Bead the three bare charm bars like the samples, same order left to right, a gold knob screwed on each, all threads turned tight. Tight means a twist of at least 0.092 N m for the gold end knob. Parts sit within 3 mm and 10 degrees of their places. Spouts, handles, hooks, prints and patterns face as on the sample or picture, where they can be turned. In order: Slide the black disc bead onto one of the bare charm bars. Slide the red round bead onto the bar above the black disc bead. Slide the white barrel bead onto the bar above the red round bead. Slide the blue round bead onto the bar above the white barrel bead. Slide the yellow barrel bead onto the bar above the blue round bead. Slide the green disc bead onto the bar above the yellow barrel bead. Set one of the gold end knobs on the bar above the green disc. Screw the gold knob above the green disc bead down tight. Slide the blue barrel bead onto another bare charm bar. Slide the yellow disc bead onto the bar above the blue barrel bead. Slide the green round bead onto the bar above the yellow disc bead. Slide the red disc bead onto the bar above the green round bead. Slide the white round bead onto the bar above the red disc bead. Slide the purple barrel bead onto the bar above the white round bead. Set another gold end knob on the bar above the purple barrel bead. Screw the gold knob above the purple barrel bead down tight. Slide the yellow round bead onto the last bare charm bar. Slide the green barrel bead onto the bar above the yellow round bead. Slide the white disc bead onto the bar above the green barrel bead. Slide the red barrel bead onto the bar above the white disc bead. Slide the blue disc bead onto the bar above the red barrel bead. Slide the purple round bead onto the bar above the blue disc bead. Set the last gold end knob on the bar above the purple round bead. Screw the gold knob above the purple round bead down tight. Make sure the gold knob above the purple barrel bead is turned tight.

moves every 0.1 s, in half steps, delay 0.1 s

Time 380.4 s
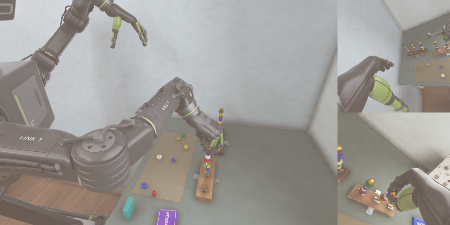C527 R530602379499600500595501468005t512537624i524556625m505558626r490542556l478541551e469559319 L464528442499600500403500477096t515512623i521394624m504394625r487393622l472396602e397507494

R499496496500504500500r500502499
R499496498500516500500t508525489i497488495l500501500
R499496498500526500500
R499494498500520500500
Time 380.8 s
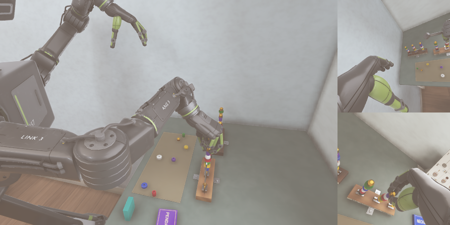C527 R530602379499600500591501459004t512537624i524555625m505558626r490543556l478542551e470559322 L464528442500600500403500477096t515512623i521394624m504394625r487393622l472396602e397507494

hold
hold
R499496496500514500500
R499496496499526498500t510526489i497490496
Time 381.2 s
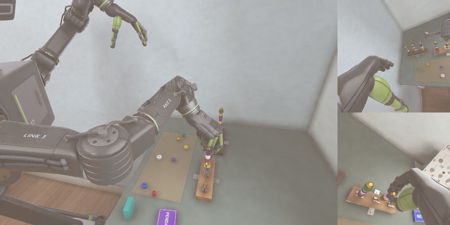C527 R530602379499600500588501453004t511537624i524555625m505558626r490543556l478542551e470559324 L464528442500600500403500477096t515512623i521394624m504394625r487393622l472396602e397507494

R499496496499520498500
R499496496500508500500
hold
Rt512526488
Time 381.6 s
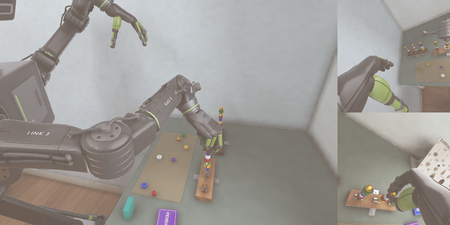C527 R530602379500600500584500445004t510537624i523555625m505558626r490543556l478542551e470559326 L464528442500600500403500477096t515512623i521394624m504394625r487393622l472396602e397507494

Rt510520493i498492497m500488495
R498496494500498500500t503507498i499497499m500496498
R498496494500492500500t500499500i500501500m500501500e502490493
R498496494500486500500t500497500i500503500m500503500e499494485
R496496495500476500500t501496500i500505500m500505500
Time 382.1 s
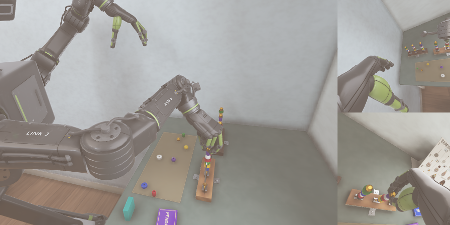C527 R530602379500600500586500449008t510535624i524556625m505560626r490543556l478542551e470558324 L464528442499600500403500477096t515512623i521394624m504394625r487393622l472396602e397507494

R497498497501458502500t503493500i500508500m500507500r500498504l501498503
R497502499501440502500t504493500i500508500m501504499l500499503
R497498499500432500500t503496500r500498507l500499504
R497498499500432500500t502500500i500501500r500500504l500499502e489500449
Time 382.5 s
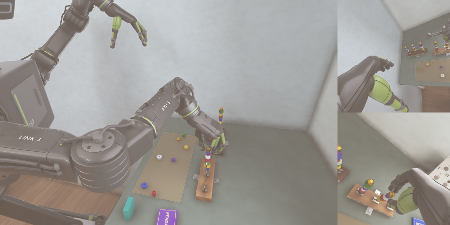C527 R530602379499600500598501482023t513528624i524565625m506566625r490541559l478541554e468559314 L464528442500600500403500477096t515512623i521394624m504394625r487393622l472396602e397506494

R498498501500432500500r500500504l501498504
R498498501500436500500r500500502
R497496499502460499500r500500502l501499503
Rr500500502
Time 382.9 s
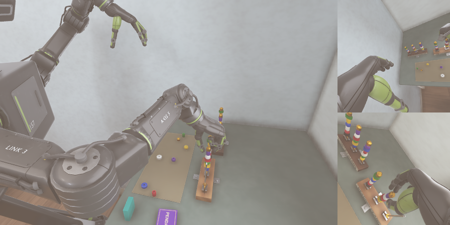C527 R530602379500600499596500529022t514529624i524565625m506566625r490541564l479539558e466560306 L464528442500600500403500477096t515512623i521394624m504394625r487393622l472396602e397507494

R498498501500498500500
Rr500499501
hold
Rt501504500i500496500m500495500
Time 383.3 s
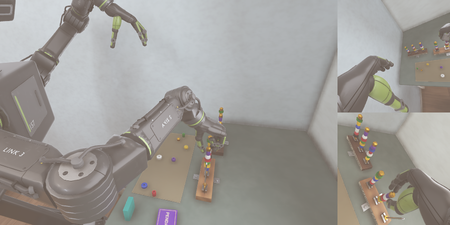C527 R530602379500600500595500531022t514529624i524565625m506566625r490540566l479539559e466560306 L464528442500600500403500477096t515512623i521394624m504394625r487393622l472396602e397507494

hold
R496498500501500502500t500504500i500496500m500495500
Rt500503500i500496500m500495500
Rt500503500i500496500m500495500
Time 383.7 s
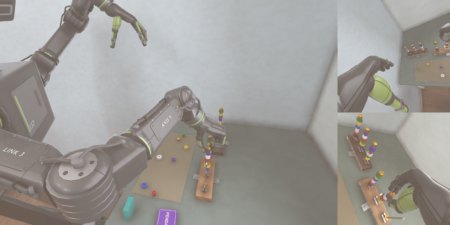C527 R530602379499600500595501531013t515533624i524561625m506561625r490540566l479539559e466560306 L464528442500600500403500477096t515512623i521394624m504394625r487393622l472396602e397507494

Rt500503500i500496500m500501500
Rt500499500i500495500m500501499
Rt501508497i499496498m500494497r500500499l500501500
Rt502516494i498494497m499489496r500500497l500501498
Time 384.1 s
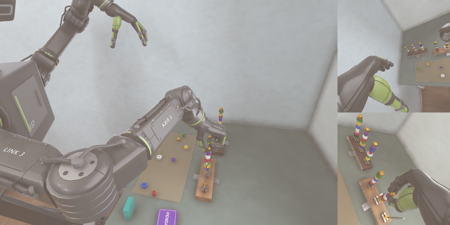C527 R530602379499600500595501531010t515534624i524557626m506561625r490540566l479539559e466560306 L464528442500600500403500477096t515512623i521394624m504394625r487393622l472396602e397507494

Rt501511497i499496498m499492498l501500497
Rt501512496i499495498m499491497r500500497l501500497
Rt501515495i499494498m500490496r500500497
R499496498500504500500t501516494i498493497r500500497l500500498
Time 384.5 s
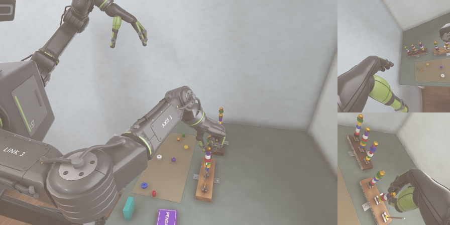C527 R530602379499600500595501531007t515536624i524557625m506559626r490540563l479539556e466560306 L464528442500600500403500477096t515512623i521394624m504394625r487393622l472396602e397507494

R499496498500524500500m500489495r500500497l500500498
R497496499499544498500r500500497l500500498
R497496499499554498500i499494498l500501498e511492534
R499496496500552500500t502517494m499487494r500501498l500501498
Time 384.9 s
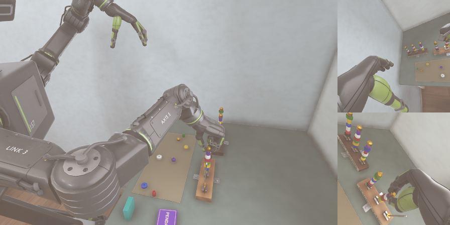C527 R530602379499600500599501510007t514536623i523556624m507560626r490540559l479539553e468559311 L464528442500600500403500477096t515512623i521394624m504394625r487393622l472396602e397507494

R499496496500534500500t504520492i499493497m499486493
Rt505523491i498492497m498484493r500501498l500501499
Rt505521492i498493497m498486493r499501499l500501499
Rt504516494i498495498m499490495r499501499
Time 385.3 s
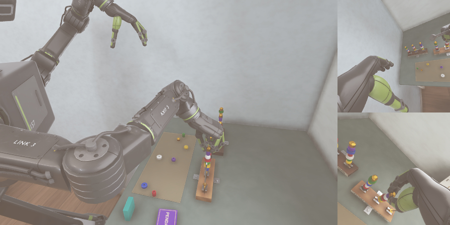C527 R530602379499600500599501490005t513537623i524556624m505557625r490541557l478541552e468559314 L464528442500600500403500477096t515512623i521394624m504394625r487393622l472396602e397507494

R497496499500502500500t504518493i498492497m501490495r500501499l500501499
R497496499500516500500t504521492i498491497m500489495r500502499
R497496499500528500500t505523490i498489496m500487494
R497494499500522500500t504520492i498491497m499489495
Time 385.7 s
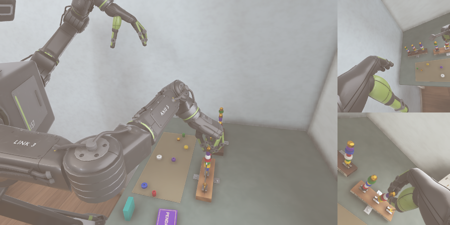C527 R530602379499600500598501482005t513537623i524557625m506557625r490543556l478542551e469559316 L464528442500600500403500477096t515512623i521394624m504394625r487393622l472396602e397507494

Rt505522491i497490496m500488494
Rt506523490m499486493
R499496498
hold
R497496499500502500500
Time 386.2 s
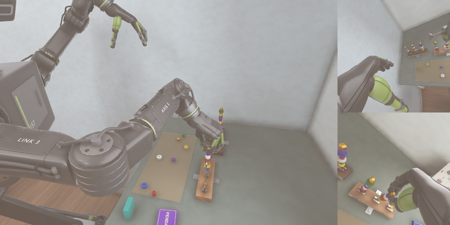C527 R530602379499600500597501476005t513537623i523556625m506557625r490543556l478542550e469559317 L464528442500600500403500477096t515512623i521394624m504394625r487393622l472396602e397507494

R497496499500514500500
R499496498500524500500
R499494498500518500500
hold
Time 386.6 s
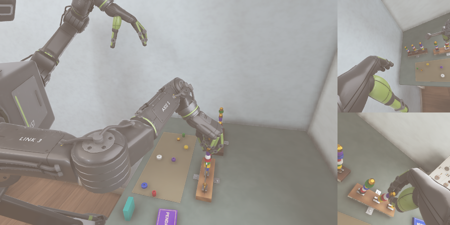C527 R530602379499600500594501465005t512537623i523556625m505557625r490543556l478542550e470559320 L464528442500600500403500477096t515512623i521394624m504394625r487393622l472396602e397507494

Rt509523490
hold
R497494499500502500500
R497494499500510500500
R497494499500514500500
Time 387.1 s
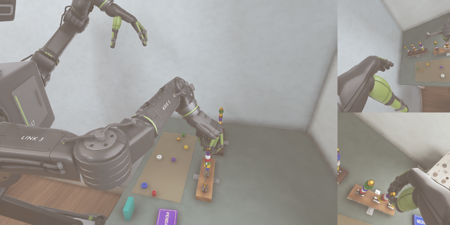C527 R530602379499600500592501462005t512537623i523556625m505557625r490543556l478542550e470559321 L464528442500600500403500477096t515512623i521394624m504394625r487393622l472396602e397507494

R497494499500510500500
hold
R497496497500502500500t510524490m500485492
hold
Rt508518493i498493497m499489494
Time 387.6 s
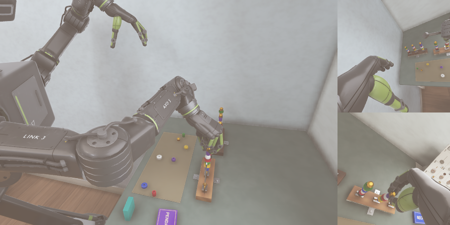C527 R530602379499600500591501458005t512537623i523556625m507558625r490543556l478542550e470559322 L464528442500600500403500477096t515512623i521394624m504394625r487393622l472396602e397507494

R497494499500498500500t502507498i499497499m498496498
R497496499500492500500t499499500i500501500m499501500e500490496
R497496499500486500500t500497500i500503500m500503500e498494488
R497496499500476500500t500495500i500505500m500504500
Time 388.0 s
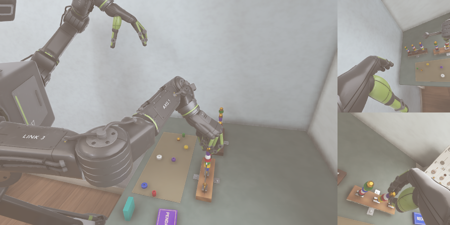C527 R530602379500600500592500462009t511535624i524557625m506560626r490543556l478542550e470558321 L464528442500600500403500477096t515512623i521394624m504394625r487393622l472396602e397506494

R497498499501446502500t502494500i500507500m500506500r500498504l500498504
R497502497501418502500t503495500i500506500r500499504l500499503
R497500497500406500500r500498507l501498505
R497498499502412499500t502499501m501500500r500500504l501499502e485506448
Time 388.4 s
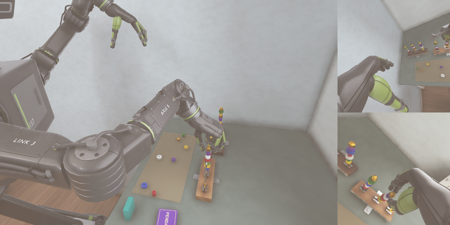C527 R530602379499600499600501507022t514529624i524565625m506566626r490542559l478541554e467560309 L464528442500600500403500477096t515512623i521394624m504394625r487393622l472396602e397506495

R500496500502444499500r500500503l500500502
Rr500500502l500500502
R497496503502496499500r500500502
Rr500500502l500500502
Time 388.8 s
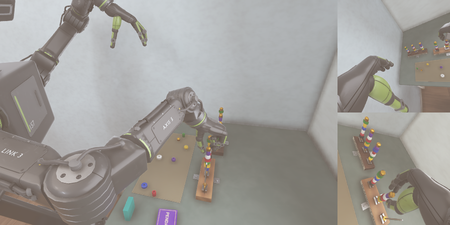C527 R530602379500600500592500539022t515528625i524566625m507565626r490541564l478540557e466560305 L464528441500600500403500477096t515512623i521394624m504394625r487393622l472396602e397507494

Rr500500502l500500502
Rt500506500i500497501m500494500r500499501l501499502
R499498496
R499500496t500506499i500496500m500494499
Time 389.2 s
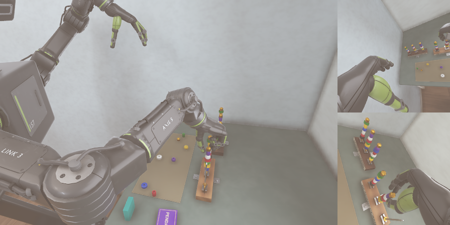C527 R530602379500600500592500540015t515532625i524564626m507561626r490540566l479539559e466560305 L464528442500600500403500477096t515512623i521394624m504394625r487393622l472396602e397507494

R497500499498500501500t500506500i500493500m500494500
Rt500501500m500499500
Rt500499500i500494500
Rt500507498i499497499m499495498
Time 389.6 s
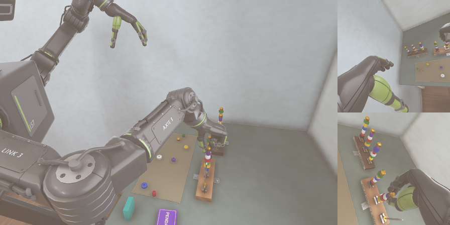C527 R530602379499600499592501540010t515533625i524558626m507559626r490540566l479539560e466560305 L464528442500600500403500477096t515512623i521394624m504394625r487393622l472396602e397507494

R497498499t502518494i498493497m499490496r500500498l500501498
Rt502523492i498491496m499488495r500500497l501500497
Rr500500497l501500497
Rt503522491i498491496m499488494r500500497l501500497
Rt504524490i498490496m499487494r500500497
R497496499500504500500t504526488i497488495m499486493r500500497l500500498
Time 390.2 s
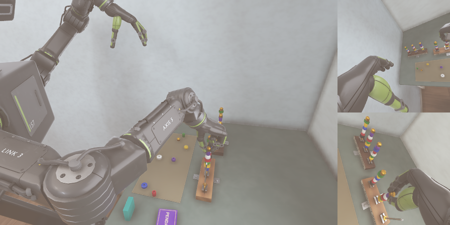C527 R530602379499600499592501540006t514537624i524557625m506558626r490540562l479539556e466560305 L464528442500600500403500477096t515512623i521394624m504394625r487393622l472396602e397507494

R497496499502524499500t505527488m500485493r500500497l500500498
R500496500500544500500i497487495l500500498
R500496500500554500500t504523490i498489495m500486493r500501497l500501498
R497496499500552500500t505526488i497488495m498485492e509492531
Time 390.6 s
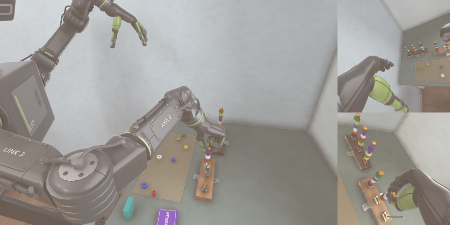C527 R530602379499600500598501519006t513537624i524556625m508558626r491540559l479539553e467560309 L464528442500600500403500477096t515512623i521394624m504394625r487393622l472396602e397507494

R497496499499532498500t506528488m497484492l500501499
Rt507527488m497482491r499501499l500501499
R499496496500504500500i498490496
hold
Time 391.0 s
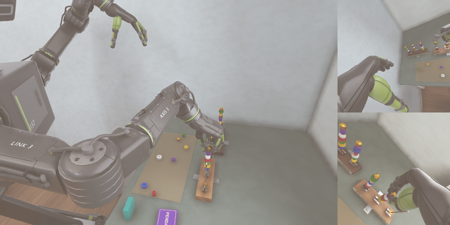C527 R530602379500600500600500499005t515537624i523555624m507560626r490541557l478541551e468559312 L464528442500600500403500477096t515512623i521394624m504394625r487393622l472396602e397507494

Rr500502499l500501499
R499496496500502500500
R499496496500516500500
R500496494500530500500
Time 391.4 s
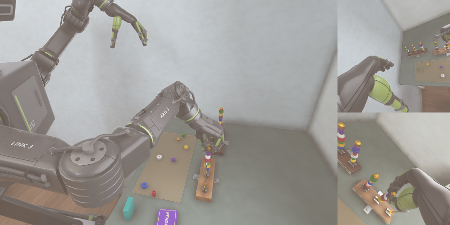C527 R530602379500600500600500496005t515537624i524555624m507560626r490543556l478542550e468559313 L464528442500600500403500477096t515512623i521394624m504394625r487393622l472396602e397507494

R500496494500532500500
R500496496500528500500
hold
hold
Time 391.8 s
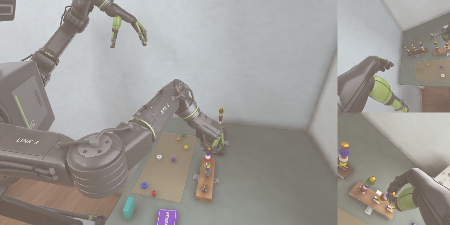C527 R530602379500600500597500475005t515537624i525556625m507558626r490543556l478542550e469559317 L464528442500600500403500477096t515512623i521394624m504394625r487393622l472396602e397507494

R499496496500502500500
hold
hold
R499496498501516502500
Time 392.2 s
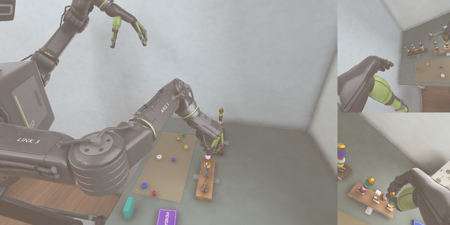C527 R530602379500600500597500474005t515537624i525556625m507557625r490543556l478542550e469559317 L464528442500600500403500477096t515512623i521394624m504394625r487393622l472396602e397507494

R499496498500528500500
R500496500500522500500
Re502494512
hold
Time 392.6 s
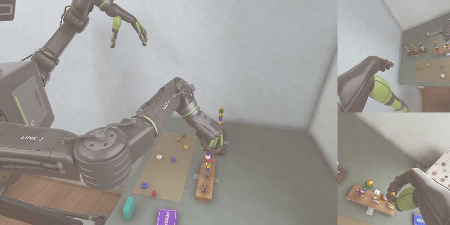C527 R530602379499600500592501460005t514537624i525556625m507557625r490543556l478542550e470559321 L464528442500600500403500477096t515512623i521394624m504394625r487393622l472396602e397507494

Rt506528487m498486492
R499496498500502500500
R499496498500514500500
R500496500500524500500
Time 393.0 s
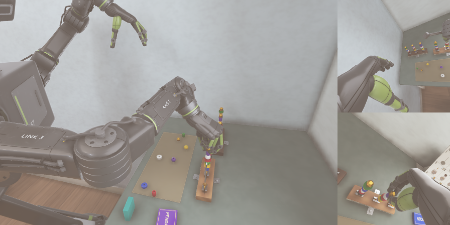C527 R530602379499600500591501459004t514537624i525556625m505556625r490543556l478542550e470558322 L464528442500600500403500477096t515512623i521394624m504394625r487393622l472396602e397507494

R500496500500518500500
hold
hold
R499494498500508500500
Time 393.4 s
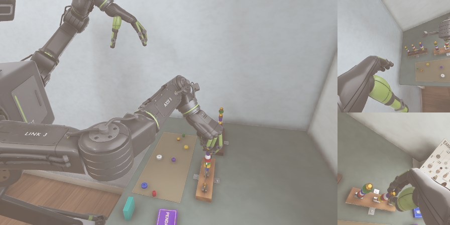C527 R530602379499600500586501450004t513537624i525556625m505557625r490543556l478542550e470558325 L464528442500600500403500477096t515512623i521394624m504394625r487393622l472396602e397507494

R499494498499514498500t508527488i496489495m500486493
R499496498499510498500
R499496498500504500500
hold
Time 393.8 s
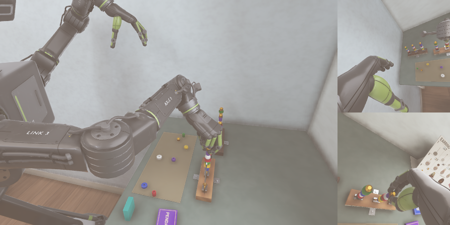C527 R530602379500600500583500444004t512537624i523556625m505557625r490543556l478542550e470559327 L464528442500600500403500477096t515512623i521394624m504394625r487393622l472396602e397507494

hold
R499494496500508500500
R497494497500514500500t510527487
R497496499500512500500
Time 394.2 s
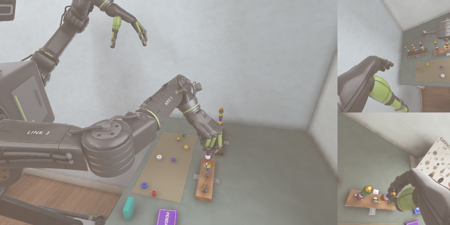C527 R530602379499600500581501441004t512537624i523556625m504557625r490543556l478542550e470558328 L464528442500600500403500477096t515512623i521394624m504394625r487393622l472396602e397507494

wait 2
R499494496
hold
R499494496500500500500t505514496i499494498m501492497
R499496496500496500500t500501500i500501500m500499500
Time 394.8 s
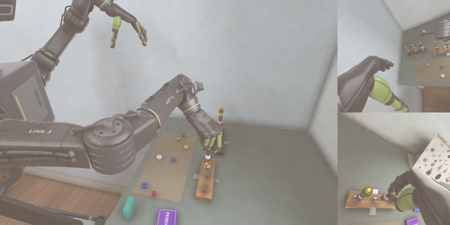C527 R530602379499600500579501439004t512537624i523556625m504557625r490543556l478542550e470559329 L464528442500600500403500477096t515512623i521394624m504394625r487393622l472396602e397507494

R499496496500488500500t500498500i500502500m500502500
R497496499500482500500t501497499i500504500m499504499
R497498499501466502500t502493499i500507500m500508499r500499502l500499501e496496467
R497498499501440502500t503493500i500508500m501506500r500497503l501498505
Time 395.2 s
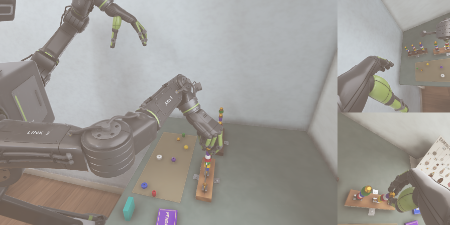C527 R530602379499600499585500448012t512533624i524560625m504560625r490543556l478542550e470558324 L464528442500600500403500477096t515512623i521394624m504394625r487393622l472396602e397506494

R497500499503422501500t502495500i500504500r500499505l500499504
R497502499503416501500t501499500m501501500r500499503l501498504
R497498499502416499500t501501500m501500500r500500502l501499504e484504435
R497498499500416500500r500500502l501499504
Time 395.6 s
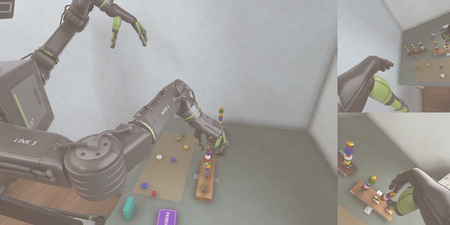C527 R530602379499600500600501503023t514528624i524565625m505565625r490541561l478539555e467559310 L464528442500600500403500477096t515512623i521394624m504394625r487393622l472396602e397507494

R497498499500434500500t500500501r500500502
R498496501502468499500r500500502
Rr500500502l500500501
Rr500500502
